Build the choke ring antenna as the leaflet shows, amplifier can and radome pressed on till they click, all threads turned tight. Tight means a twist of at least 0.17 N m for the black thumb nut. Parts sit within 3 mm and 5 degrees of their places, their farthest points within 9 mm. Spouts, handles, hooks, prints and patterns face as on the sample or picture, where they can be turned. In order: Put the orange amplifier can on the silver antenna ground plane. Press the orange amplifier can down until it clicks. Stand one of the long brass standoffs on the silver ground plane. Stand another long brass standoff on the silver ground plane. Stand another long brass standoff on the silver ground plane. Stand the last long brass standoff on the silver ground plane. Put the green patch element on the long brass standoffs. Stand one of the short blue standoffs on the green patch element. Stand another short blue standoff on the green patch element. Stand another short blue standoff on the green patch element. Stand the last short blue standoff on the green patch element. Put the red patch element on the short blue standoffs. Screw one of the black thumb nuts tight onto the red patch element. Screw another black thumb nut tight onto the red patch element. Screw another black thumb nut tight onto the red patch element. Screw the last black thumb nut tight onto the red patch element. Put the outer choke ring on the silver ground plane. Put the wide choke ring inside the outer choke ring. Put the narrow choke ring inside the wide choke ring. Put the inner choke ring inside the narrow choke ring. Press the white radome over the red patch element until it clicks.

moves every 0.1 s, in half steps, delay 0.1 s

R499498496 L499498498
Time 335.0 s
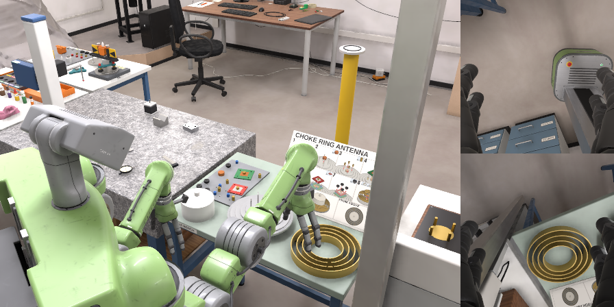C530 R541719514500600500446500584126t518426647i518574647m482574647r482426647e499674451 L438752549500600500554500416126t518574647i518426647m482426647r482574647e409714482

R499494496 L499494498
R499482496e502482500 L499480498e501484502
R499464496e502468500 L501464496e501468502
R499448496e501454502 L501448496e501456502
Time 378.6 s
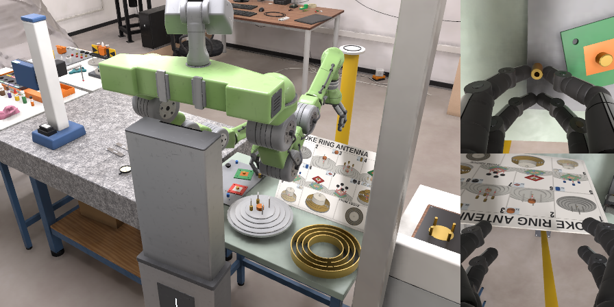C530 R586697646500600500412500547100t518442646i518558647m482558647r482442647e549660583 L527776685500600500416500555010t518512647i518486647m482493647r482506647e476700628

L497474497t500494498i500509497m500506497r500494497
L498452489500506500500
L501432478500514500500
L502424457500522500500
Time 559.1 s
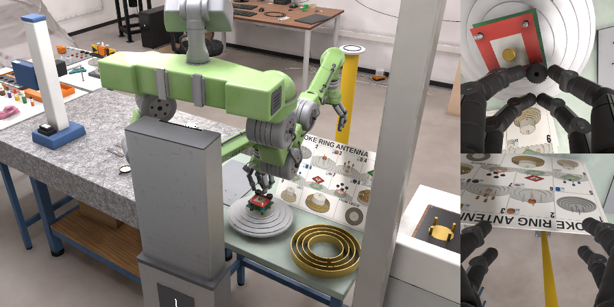C530 R586697646500600500412500547100t518442646i518558647m482558647r482442647e548657582 L522750617500600500435500576023t520518645i518479646m482492646r482507647e451705589

L453482542500494502500t499507501m500485500r500515500
L432492562500490502500t499505501i500496501r500515500
L419496574500488500500t499500501i500500501
L410500576500486500500i500503500r500504500
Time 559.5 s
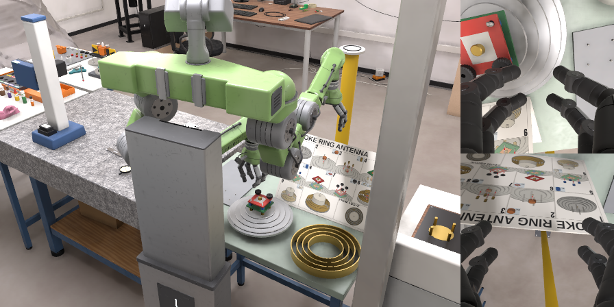C530 R586697646500600500412500547100t518442646i518558647m482558647r482442647e549657582 L512747627500600500431500573035t519525646i518474646m482479646r482521646e448703589

L407504573500486500500i500503500
L406508568502486500500
Re501500502 L403514564501486502500e479520495
L400518559501486502500
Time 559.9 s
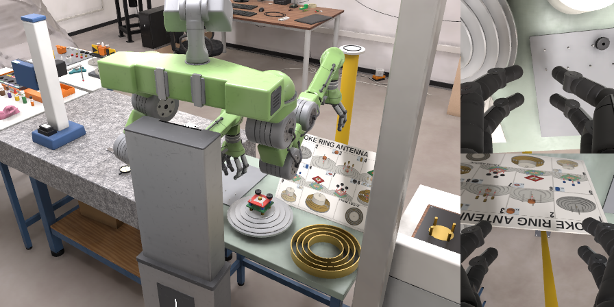C530 R586697646500600500412500547100t518442646i518558647m482558647r482442647e549657582 L493748642501600499425501566031t518523646i518476646m482477646r482524646e441704588

L401524555501486502500
L409526547501488502500
L421526537501488502500
L429528531502490500500
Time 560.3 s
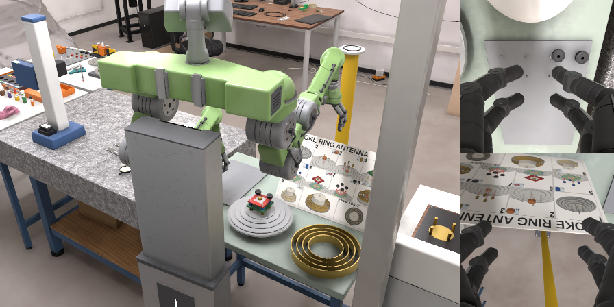C530 R586697646500600500412500547100t518442646i518558647m482558647r482442647e549657582 L476752651501600499419501559031t518523646i518477646m482477646r482524646e438708587

L432532529502490500500
L432544527502490500500
L437554524501490502500
L458550515501492502500
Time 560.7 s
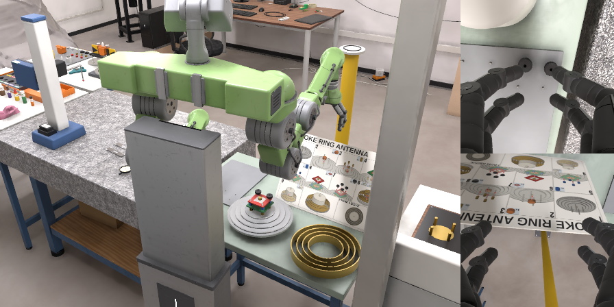C530 R586697646500600500412500547100t518442646i518558647m482558647r482442647e549657582 L460761659501600499415501553031t518523646i518477646m482477646r482524646e436712587

L478540507502494500500
L492522500
hold
L500498498
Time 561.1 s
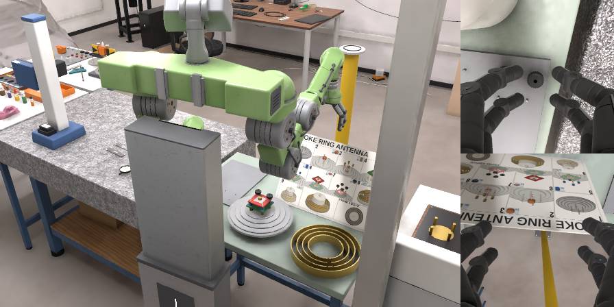C530 R585697646500600500412500547100t518442646i518558647m482558647r482442647e549657582 L456768660501600500413501549031t518523646i518477646m482477646r482524646e436715586

hold
hold
hold
L500500500500466500500t500495500i500505500m500504500r500495500
L502500500500432500500
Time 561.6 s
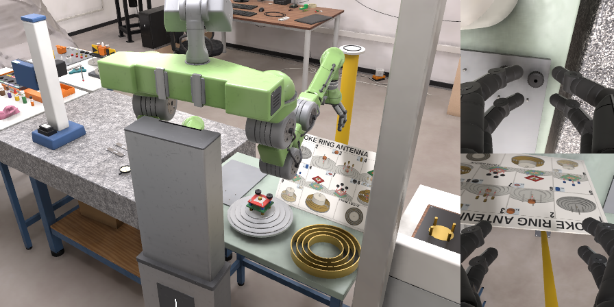C530 R586697646500600500412500547100t518442646i518558647m482558647r482442647e549657582 L456768660500600500413500550031t518523646i518477646m482477646r482524646e436715586

L502498500500416500500t500495500r500495500
L502498500500414500500t500496500i500504500m500504500r500495500
L501498502500414500500i500503500m500504500r500497500
L501500502500414500500t500496499i500506498m500505499r500494498e502494509
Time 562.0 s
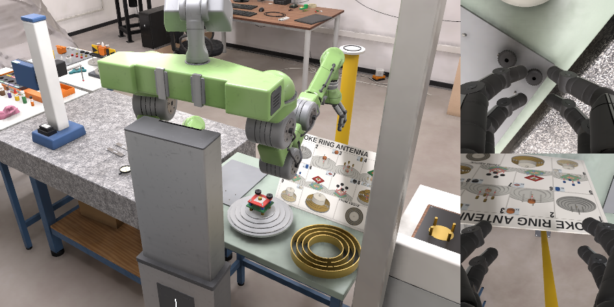C530 R586697646500600500412500547100t518442646i518558647m482558647r482442647e549657582 L456768661500600500400500507021t518518646i518481646m482480646r482519646e436713587

L501500502500416500500t500488495i500518492m500517493r500482492
L502500500500416500500t500498499i500503499m500502499r500497499
L502498500500416500500t500504501i500496502m500497502r500505502
L502498500500414500500t500507503
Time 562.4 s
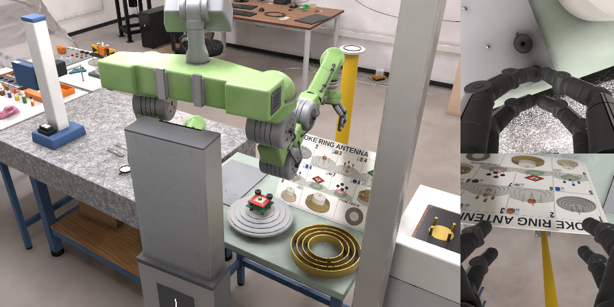C530 R586697646500600500412500547100t518442646i518558647m482558647r482442647e549657582 L457768662500600500414500449001t518510644i518492643m482491643r482507643e436711587

L501498502500414500500
L501498502500420500500r500502501
L500498500500448500500
L500498498502478500500
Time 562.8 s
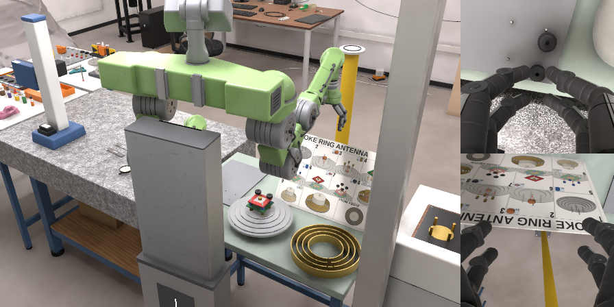C530 R586697646500600500412500547100t518442646i518558647m482558647r482442647e549657582 L457768662500600499464499407015t518516646i518485646m482484646r482516646e437708588

hold
hold
L499510498
L499522498
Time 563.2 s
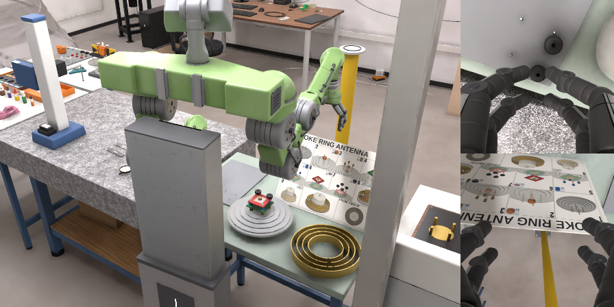C530 R586697646500600500412500547100t518442646i518558647m482558647r482442647e549657582 L458768662499600500474500404015t518516646i518485646m482484646r482516647e436708588

Re500500502 L499532498e500518500
L499538496
L499534498
L499524498
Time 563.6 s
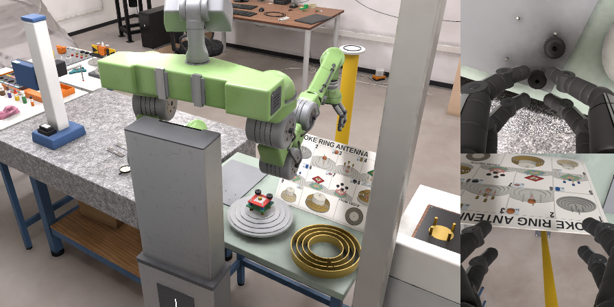C530 R586697646500600500412500547100t518442646i518558647m482558647r482442647e549656582 L458773662499600500473500404015t518516646i518485646m482484646r482516647e436711588

L499510498500500498500
hold
hold
L500500498
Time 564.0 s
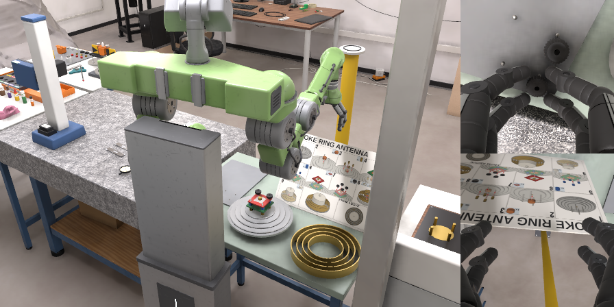C530 R586697646500600500412500547100t518442646i518558647m482558647r482442647e549657582 L457777662500600500473500404015t518516646i518485646m482484646r482516647e436712588

Lt500497500i500502500m500502500r500497500
Lt500495500i500504500m500505500r500495500
Lr500495500
Lt500495500i500504500m500505500r500495500
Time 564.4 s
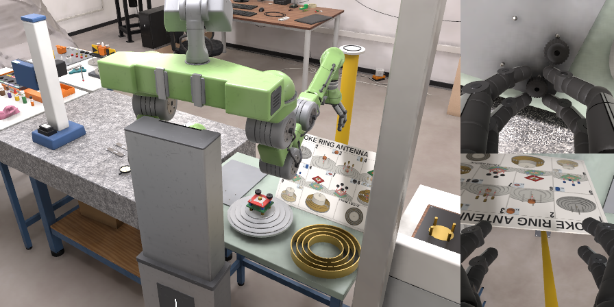C530 R586697646500600500412500547100t518442646i518558647m482558647r482442647e549657582 L458777662500600500473500404010t518512647i518487646m482487647r482513647e436712588

Lt500495500i500504500m500505500r500495500
L499498498t500495500i500504500m500505500r500495500
Lt500495500i500504500m500505500r500495500
Li500504500m500504500r500496500
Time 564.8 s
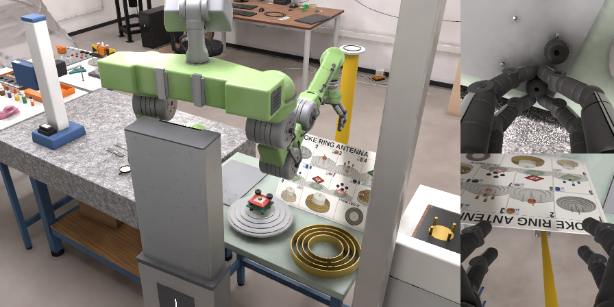C530 R586697646500600500412500547100t518442646i518558647m482558647r482442647e549657582 L458777662500600500473500404000t518507647i518491646m482492647r482508647e436712588

Li500504500
Lt500496498i500505498m500506497r500494497
Lt500492497i500510496m500512495r500488495
Lt500491496i500511495m500512494r500488494
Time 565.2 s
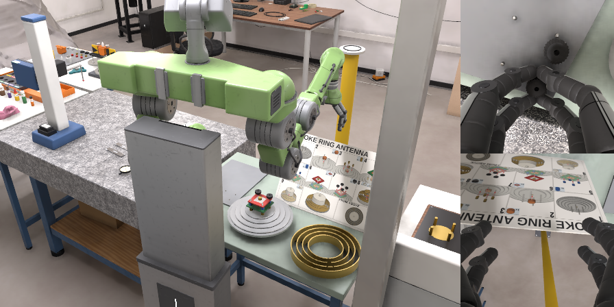C530 R586697646500600500412500547100t518442646i518558647m482558647r482442647e549657582 L457777662500600500473500404000t518505647i518492647m482494647r482506647e436712588

L499496498
L500482498
L503462497
L517438490500492500500
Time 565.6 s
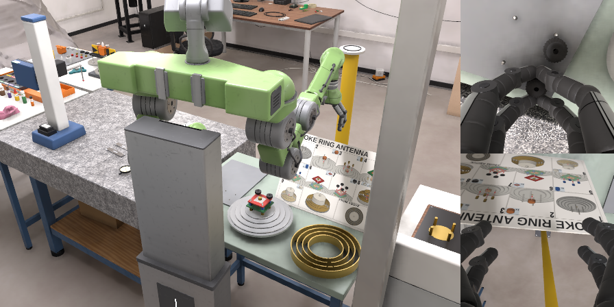C530 R586697646500600500412500547100t518442646i518558647m482558647r482442647e549657582 L458775662500600500473500404000t518504647i518493647m482494647r482506647e436712587

L533426481500484500500
L554424470500480500500
L571432461500478500500
L581444453498476500500
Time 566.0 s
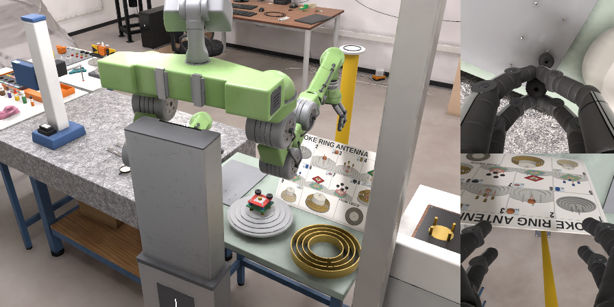C530 R585697646500600500412500547100t518442646i518558647m482558647r482442647e549656582 L464762659500600501482501402000t518504647i518493647m482494647r482506647e436706586

L586452448498476500500
L589458443498476500500
L588464438498476500500e511480505
L586470432498476500500e513492505
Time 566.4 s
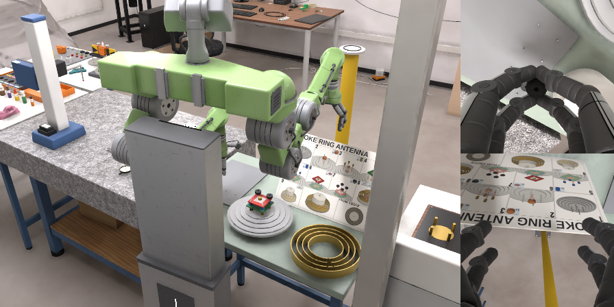C530 R586697646500600500412500547100t518442646i518558647m482558647r482442647e549656582 L483751647499600501501501400000t518504647i518493647m482494647r482506647e437700586

L585474427499476498500e514496503
L580478422499476498500e514496503
L575482415499474498500e514496501
L569488407498474500500e516500500
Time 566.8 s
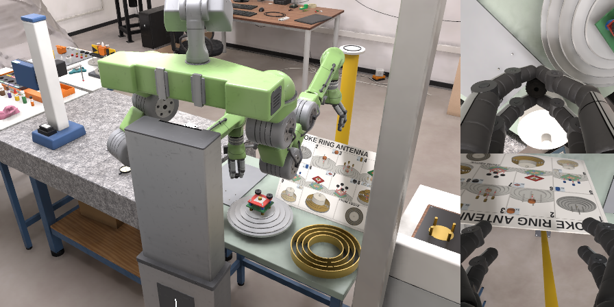C530 R586697646500600500412500547100t518442646i518558647m482558647r482442647e549656582 L500746633500600501518501402000t518504647i518493647m482494647r482506647e440698586

L565490404498476500500e517498498
L560494403498476500500e519498498
L556496400499476498500e519498496
L549500405499478498500e520500494
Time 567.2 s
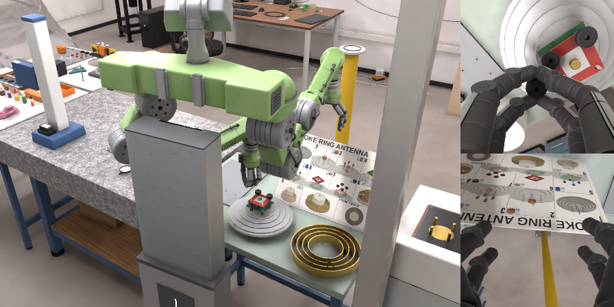C530 R586697646500600500412500547100t518442646i518558647m482558647r482442647e549656582 L513744614499600500535501406000t518504647i518493647m482494647r482506647e443698586

L543500413498480500500
L530500433498484500500
L521498456498488500500
L509500478
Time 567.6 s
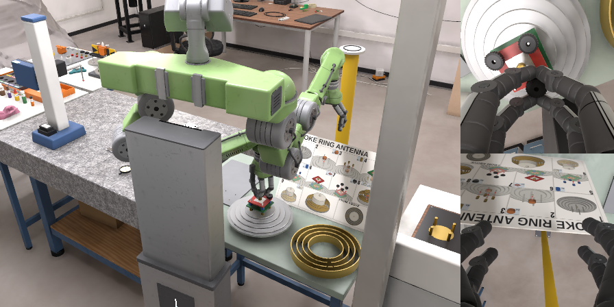C530 R586697646500600500412500547100t518442646i518558647m482558647r482442647e549657582 L521744598499600500547501411000t518504647i518493647m482494647r482506647e447697584

hold
hold
hold
L496512499
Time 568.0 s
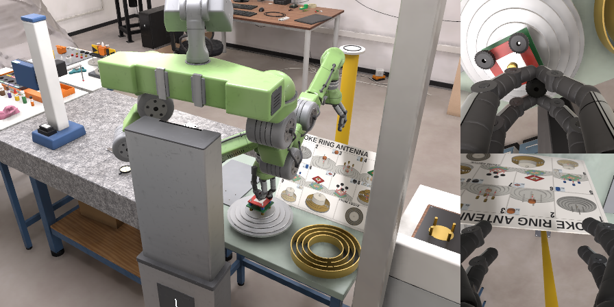C530 R586697646500600500412500547100t518442646i518558647m482558647r482442647e549657582 L522744596499600500548500412000t518504647i518493647m482494647r482506647e448696584

L494524499
L494528499
L496522499
L498516500
